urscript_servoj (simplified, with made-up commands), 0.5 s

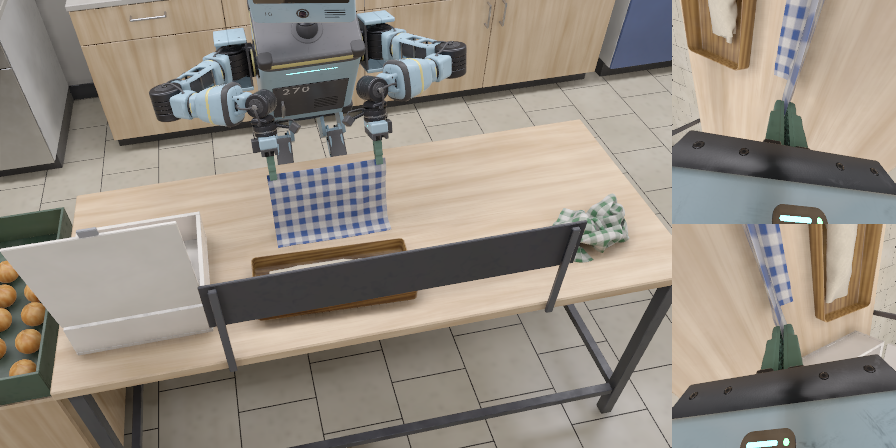R joints 131 42 -85 105 80 -88 -26, 576 -189 192, 40 1 -92, 92 -2 40, 2. L joints 136 31 -91 101 82 -86 -21, 578 123 189, 40 0 -92, -92 1 -40, 3. Torso joints 362. Base. Camera 1964 -249 1386, -69 12 -71, 20 98 -3
right: servoj([2.2909, 0.7281, -1.4900, 1.8293, 1.3976, -1.5379, -0.4581])
right: rq_move(249)
left: servoj([2.3652, 0.5455, -1.5938, 1.7588, 1.4278, -1.5010, -0.3608])
left: rq_move(249)
set_torso([0.362])
set_base([0.000, 0.000, 0.0000])

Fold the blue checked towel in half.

right: servoj([2.2301, 0.8072, -1.5439, 2.0575, 1.3409, -1.5073, -0.3029])
right: rq_move(252)
left: servoj([2.3128, 0.6084, -1.6475, 1.9859, 1.3677, -1.4699, -0.1868])
left: rq_move(244)
